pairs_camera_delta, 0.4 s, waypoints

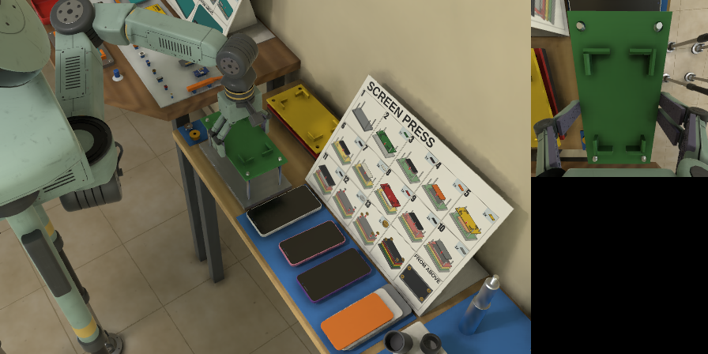R -54 -87 1380, 1 64 77, -86 40 -32, 109. Camera 1099, -1 -64 -77

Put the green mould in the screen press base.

position x=+0 y=+37 z=+43 grip=-12
